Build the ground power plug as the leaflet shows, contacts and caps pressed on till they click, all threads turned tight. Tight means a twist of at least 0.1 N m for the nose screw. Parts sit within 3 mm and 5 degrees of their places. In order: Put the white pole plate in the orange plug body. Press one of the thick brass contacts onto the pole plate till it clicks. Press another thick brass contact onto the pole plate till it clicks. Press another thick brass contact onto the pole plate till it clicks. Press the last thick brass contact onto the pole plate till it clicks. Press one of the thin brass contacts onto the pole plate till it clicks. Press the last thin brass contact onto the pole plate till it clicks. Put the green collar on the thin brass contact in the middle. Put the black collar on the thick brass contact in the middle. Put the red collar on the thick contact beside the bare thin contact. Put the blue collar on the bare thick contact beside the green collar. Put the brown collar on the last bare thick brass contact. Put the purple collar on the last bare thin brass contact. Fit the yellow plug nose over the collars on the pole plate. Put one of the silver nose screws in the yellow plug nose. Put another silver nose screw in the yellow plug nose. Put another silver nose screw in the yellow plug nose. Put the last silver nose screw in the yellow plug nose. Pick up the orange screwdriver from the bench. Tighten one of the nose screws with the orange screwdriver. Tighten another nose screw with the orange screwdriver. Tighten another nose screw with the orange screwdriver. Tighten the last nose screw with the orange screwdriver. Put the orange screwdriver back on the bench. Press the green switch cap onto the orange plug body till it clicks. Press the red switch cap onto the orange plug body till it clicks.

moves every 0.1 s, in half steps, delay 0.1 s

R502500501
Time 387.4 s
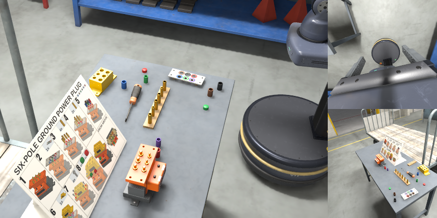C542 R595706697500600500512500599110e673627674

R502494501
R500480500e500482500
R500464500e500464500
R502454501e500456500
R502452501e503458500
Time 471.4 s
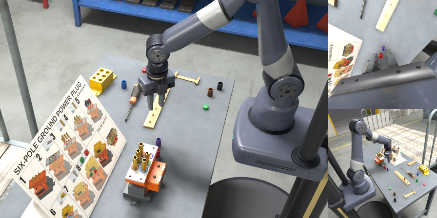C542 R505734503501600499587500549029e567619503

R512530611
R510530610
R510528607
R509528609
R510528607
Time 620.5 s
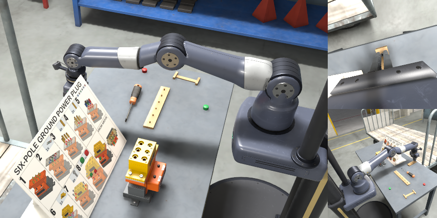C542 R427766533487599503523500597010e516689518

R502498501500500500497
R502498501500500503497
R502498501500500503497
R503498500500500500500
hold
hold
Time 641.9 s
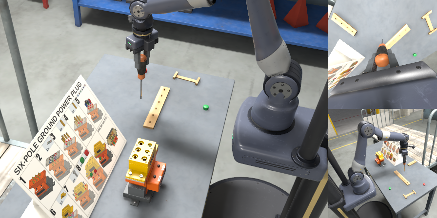C542 R491720537500600500563500578031e563622516

R506468425500388500500
R506468425500388500500
R508470426498390499500
R508468426498388499500
R506468425499388502500
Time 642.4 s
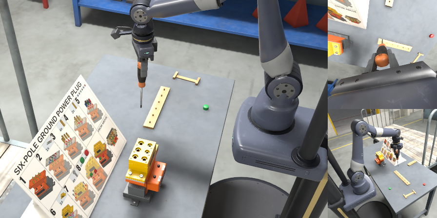C542 R492712517501600500463501593031e568619508

R506470425499390502500
R508470426500390500500
R507470428500388500500
R506470425499386502500
R506470425499388502500
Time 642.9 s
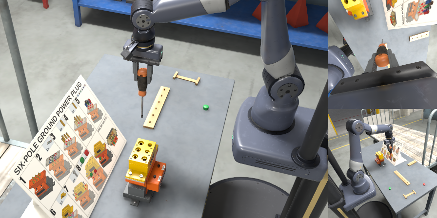C542 R493704496500600500401500513031e573617501

R507468428500390500500
R507468428500390500500
R507470428498390499500
R507472430498394499500
R506478435499400502500
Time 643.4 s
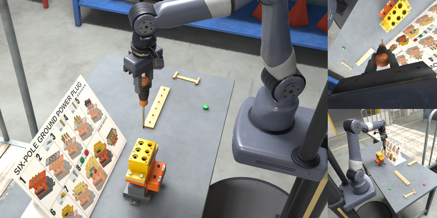C542 R494695475501600500439501421031e574616495

R505486446499416502500
R504496461500438500500
R504510478498464499500
R502518491497484500500
R502514501
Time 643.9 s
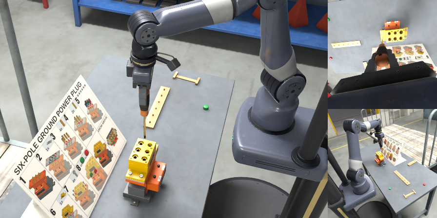C542 R495695464501600500493500400031e573617491

hold
hold
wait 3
R500496503
hold
hold
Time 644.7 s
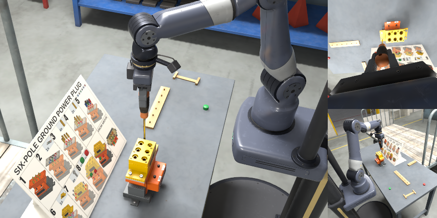C542 R495696464500600499494499400031e573617491

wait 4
R500506503
R499514502
R500514500
R502510501
R503506502500500500500
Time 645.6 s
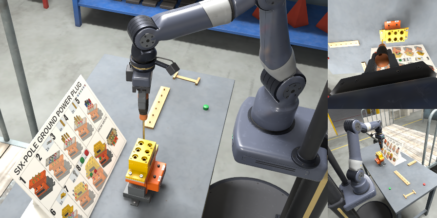C542 R494698464500600499494500400031e572618491

hold
hold
R505504504500548500500
R503504502501596498500
R502502504500612497500
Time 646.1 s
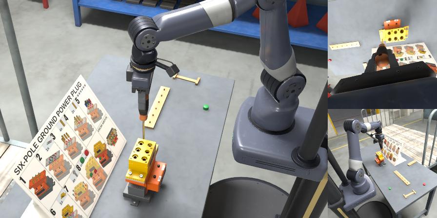C542 R495699464500600500480500402031e572618491

R506502505498614499500
R506502502500614500500
R507502500500614500500
R506502502498616499500
R504502501498616499500
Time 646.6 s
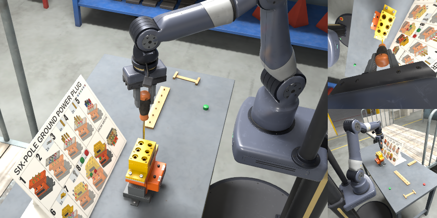C542 R495699464500600500405500470031e573617491

R506502499498616499500
R504502501498614499500
R503502500498614499500
R500502497500614497500
R504502495500616500500
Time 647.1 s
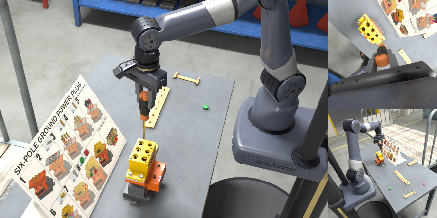C542 R496699464500600500421500561031e573617491

R502502497500616500500
R500502497500614500500
R498502499498616499500
R498502499500616500500
R498502499500616500500
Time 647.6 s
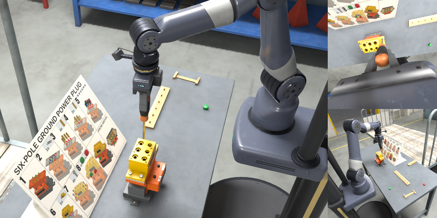C542 R496699463501600500516500599031e573617491

R497502500500614500500
R500502503499614502500
R500502503499616502500
R498502503500616500500
R496502502501616498500
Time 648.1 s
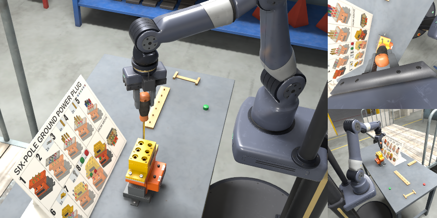C542 R495699463500600500595500532031e572618491

R499502504500616500500
R501502506500614500500
R501502506500606500500
R500502503501566498500
R499502502501524498500
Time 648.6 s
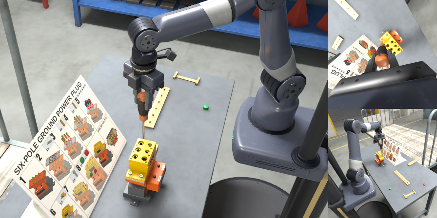C542 R495699463500600499574500432031e572618491

hold
hold
R505496504499510502500
R505490504
R503490502500462500500
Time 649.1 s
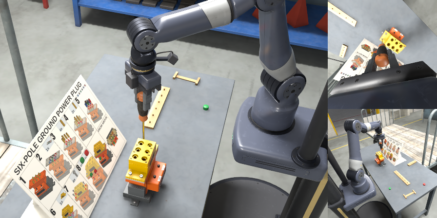C542 R494699463501600500558500419031e572618491

R503494500500410500500
R504498498500386500500
R504498498500382500500
R503498500500380500500
R504498501500382500500
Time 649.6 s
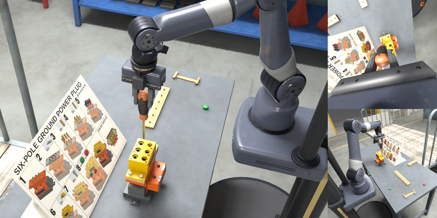C542 R495698463500600500598500479031e572618491

R506498499500382500500
R508498503499382502500
R506498502500382500500
R505498504500382500500
R504498505500380500500
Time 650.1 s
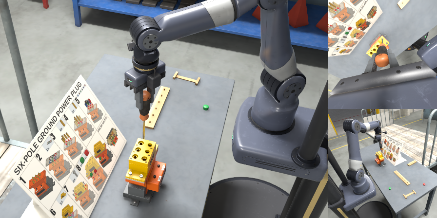C542 R496698463500600500562500578031e573617491

R504498505500382500500
R504498505500382500500
R502498507500380500500
R501498506500382500500
R499498504500380500500
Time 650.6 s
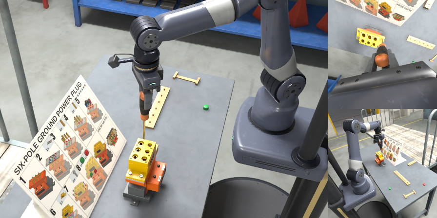C542 R496698463500600500456500590031e573617491

R499498504500382500500
R501498508499382502500
R500498507499382502500
R498498503500382500500
R496500502500380500500
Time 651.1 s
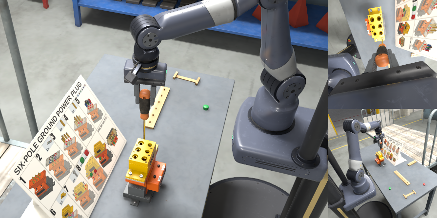C542 R496698465500600500400500500031e573617492

R497500500500386500500
R500504503499422502500
R503510502499468502500
R502508501500534500500
R503504500501588498500
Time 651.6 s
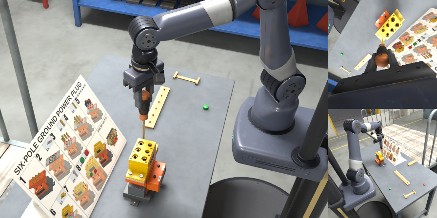C542 R495699465500600500431500428031e572617491

R507504500500614500500
R507504500500620500500
R504504501498620499500
R504504501498620499500
R505504496500622500500
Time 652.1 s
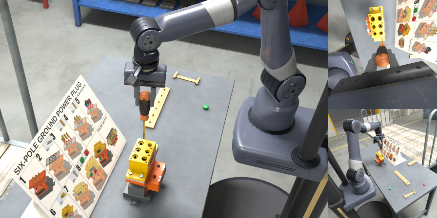C542 R496699464500600500400500506031e573617491

R505504496500622500500
R501504498498622499500
R498504499498622499500
R498504499498622499500
R500504497500620500500
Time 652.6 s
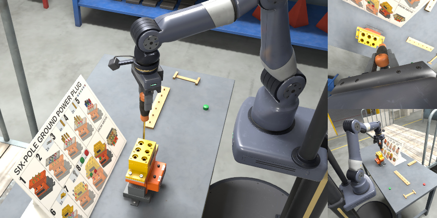C542 R496699463501600500473500596031e573617491

R498504499500620500500
R498504499500620500500
R497504500500624500500
R497504500500622500500
R498504503500620500500
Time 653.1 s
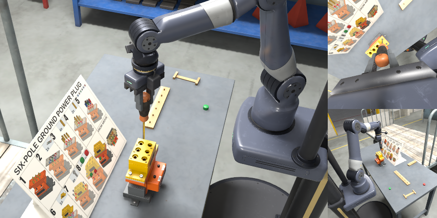C542 R496699463501600500575500566031e572618491

R499504502502620501500
R499504502502622501500
R499504504500622500500
R499504504500620500500
R501504506500614500500
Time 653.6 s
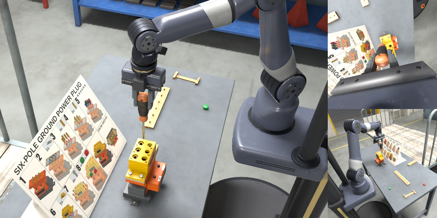C542 R495699463500600500596500472031e572618491

R502504504500572500500
R502504504500528500500
hold
hold
R500496500501510498500
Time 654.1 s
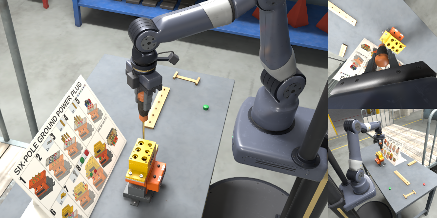C542 R495699463500600500559500419031e572618491

R500490500
R502490501500464500500
R506494502499412502500
R504498498500388500500
R504498498500382500500
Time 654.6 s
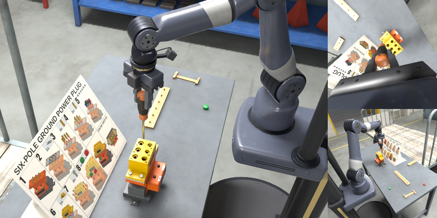C542 R495698463500600500579500438031e572618491

R506498499500382500500
R507498500500380500500
R506498502500380500500
R502498504498382499500
R504498505498382499500
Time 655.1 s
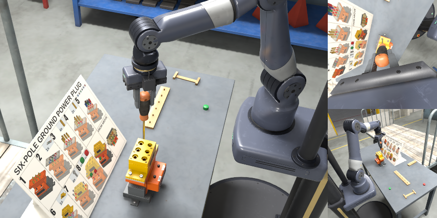C542 R496698462500600500590500544031e573617491

R505500504500380500500
R505498506499380502500
R504498505500380500500
R501498506500382500500
R502498504500382500500
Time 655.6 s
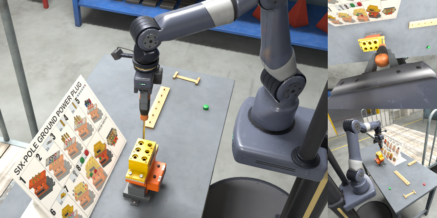C542 R496698463501600499510500599031e573617491

R504498508499382502500
R502498507499380502500
R498498503500380500500
R499498502502380501500
R500498507499382502500
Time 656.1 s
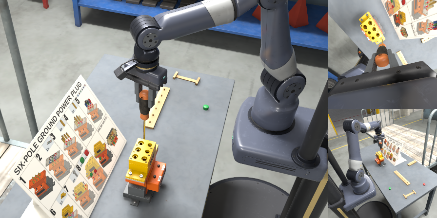C542 R496698464501600500409501542031e573617491

R501498506499380502500
R496498502500382500500
R500500497502388501500
R498506499500422500500
R500510500500466500500
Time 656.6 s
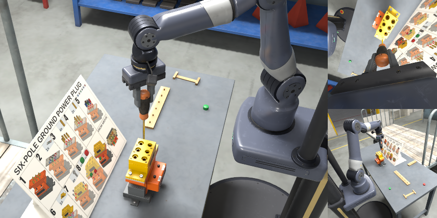C542 R495698464501600500416500446031e572617491

R500508503500532500500
R508506503499590502500
R508504506497616500500
R506504502498620499500
R503504500500622497500
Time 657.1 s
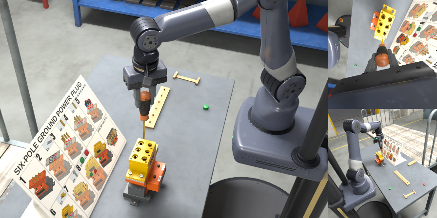C542 R496699464500600500408500462031e573617491

R504504495501622498500
R505504496500620500500
R504504501497620500500
R503504500497620500500
R501504498498622499500
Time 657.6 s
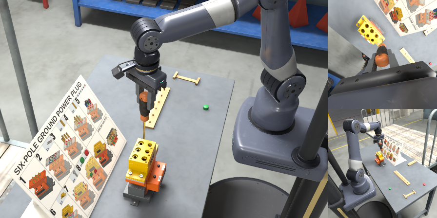C542 R496699464500600501426500567031e573617491

R501504496500622500500
R500504497500620500500
R498504496500620500500
R496504502498622499500
R500504500499622502500
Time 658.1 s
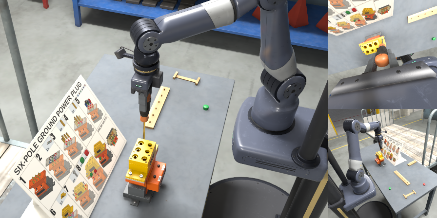C542 R496699463500600500539499592031e572618491

R497504500500620500500
R497504500500620500500
R498504503500622500500
R496504505500622500500
R499504504500620500500
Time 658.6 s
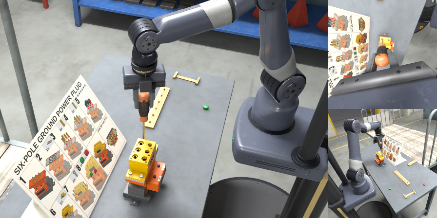C542 R495699463500600500600500504031e572618490

R501504506500620500500
R501504506500612500500
R498504503501570498500
R499504502501526498500
hold
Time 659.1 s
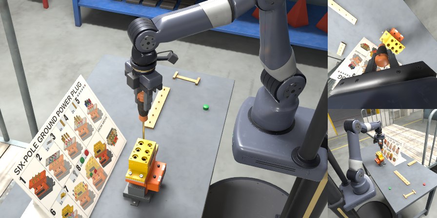C542 R494699463500600500561499421031e571618491

hold
R502496504500512500500
R502490504
R502490501500464500500
R501494498500410500500
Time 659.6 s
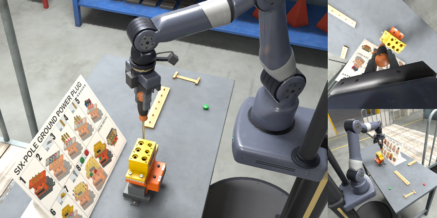C542 R494699463501600500555499417031e571618491

R506498499499386502500
R507498500499380502500
R506498499500382500500
R506498499500382500500
R506498499500382500500
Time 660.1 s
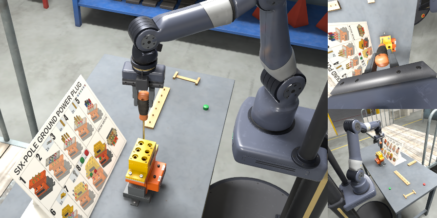C542 R495698463500600500600500501031e572618491

R504498501500382500500
R505498504500380500500
R505498504500382500500
R505498504500382500500
R505498504500382500500
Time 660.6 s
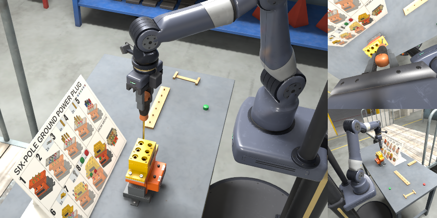C542 R496698463500600500542500591031e573617491

R504498505500382500500
R502498507500380500500
R502498507500382500500
R501498506500380500500
R499498504500380500500
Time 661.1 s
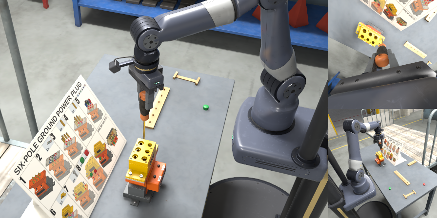C542 R496698463500600500437500578031e573617491

R499498504500382500500
R499498504500382500500
R501498506499382502500
R499500504499380502500
R496500502500388500500
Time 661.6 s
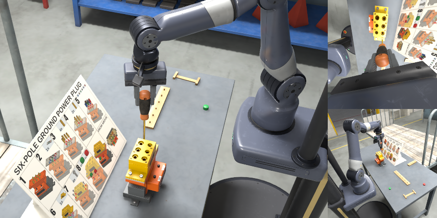C542 R496698464500600500403500477031e573617491

R497504500500422500500
R500510500500468500500
R503508502500532500500
R505504504498590499500
R505502504498616499500
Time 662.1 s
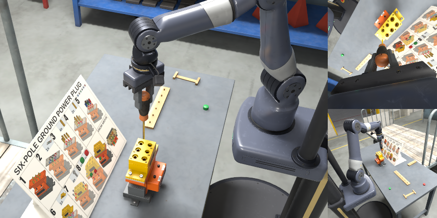C542 R495699464500600500424500436031e572618491

R507502500500620500500
R507502498500620500500
R504502501498620499500
R503502500498620499500
R503502500498622499500
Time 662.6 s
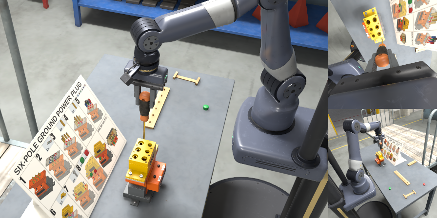C542 R496699464500600500408500539031e573617491

R502502497500622500500
R502502497500622500500
R501502496500620500500
R500502497500620500500
R498502496500620500500
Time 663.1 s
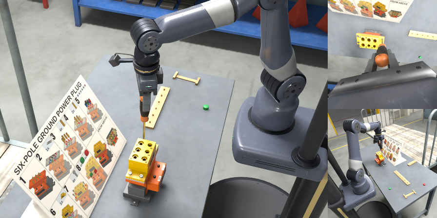C542 R496699463500600500484500599031e573617491

R500502500499622502500
R499502502499620502500
R499502502499620502500
R497502500500622500500
R496502502500620500500
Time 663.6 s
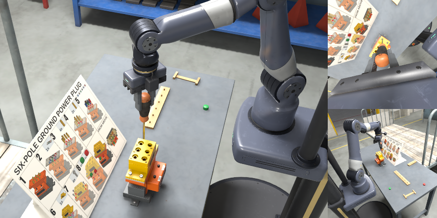C542 R496700463500600500588500547031e572618491

R498502503500620500500
R499502504500620500500
R499502504500620500500
R501502506500612500500
R501502506500572500500
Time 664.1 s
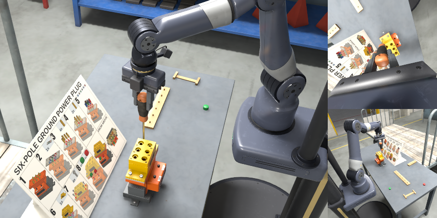C542 R495700463500600500581500442031e572618491

R502502504500528500500
hold
hold
R502496504500510500500
R502490504
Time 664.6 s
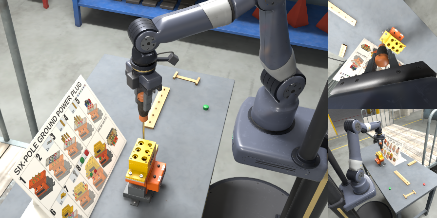C542 R495700463500600500559500419031e572618491

R502490501500464500500
R501494498500410500500
R504498498500386500500
R504498498500382500500
R504498498500380500500
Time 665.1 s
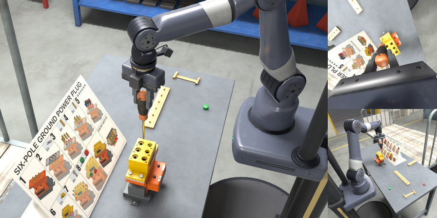C542 R495698463500600500590499457031e572618491

R504498501500380500500
R508498503499382502500
R508498503499382502500
R505498504500382500500
R505498504500380500500
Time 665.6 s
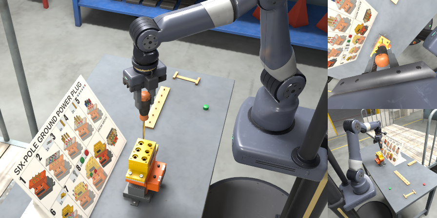C542 R496698463500600500578500563031e573617491

R505498504500380500500
R502498504500382500500
R501498506500380500500
R501498506500382500500
R504498508499382502500
